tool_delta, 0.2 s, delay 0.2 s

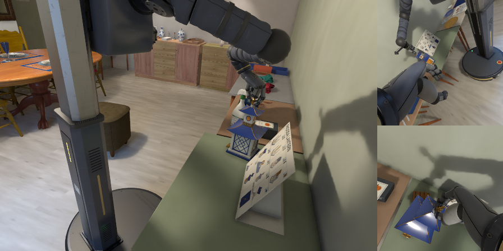R 304 342 912, 3 100 1, 82 -2 -57, 9, tips 16 36 124, 24 60 125, 6 60 124, -10 43 56, -22 42 51. L -214 205 1270, 3 100 1, -50 1 86, 36, tips 15 -21 124, 24 -72 125, 6 -72 125, -10 -40 66, -22 -39 59. Base. Camera 607, 3 47 88, 100 -6 0

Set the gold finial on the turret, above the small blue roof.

R499500500502498475506t500496500i500504500m500503500r500500500l500500500 L499500500t500500500i500500500m500500500r500500500l500500500 B500500500
